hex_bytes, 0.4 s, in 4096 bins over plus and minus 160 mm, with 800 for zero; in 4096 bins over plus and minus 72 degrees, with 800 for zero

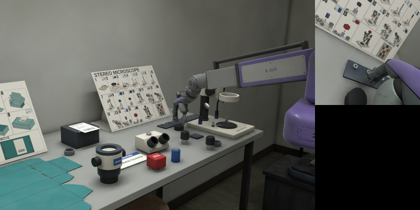R 117 479 1626, 0 100 0, -47 0 88, 59, tips 15 10 122, 24 84 123, 6 85 123, -8 32 78, -18 32 70. Base. Camera 530, 1 24 97, 100 -3 0

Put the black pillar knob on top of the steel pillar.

8027FE8AD8008008005D8800800800800800800800800800800800800800800800800800800
